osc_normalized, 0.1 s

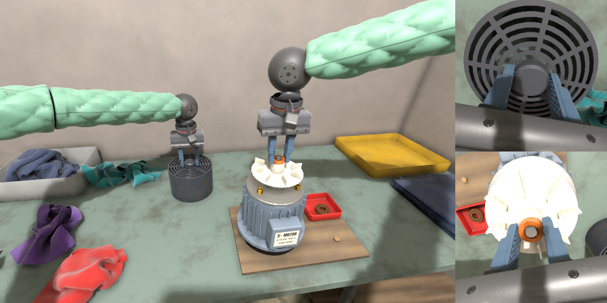R 543 -325 275, 0 -1 -100, 23 97 -1, 29. L 835 -151 124, -1 0 -100, 22 98 0, 41. Camera 148 -38 567, 81 -31 -50, -36 -93 0

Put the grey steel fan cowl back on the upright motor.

[-0.002, 0.004, 0.002, 0.000, 0.000, 0.000, 0.17, -0.002, 0.002, 0.002, 0.000, 0.000, 0.000, 0.97]
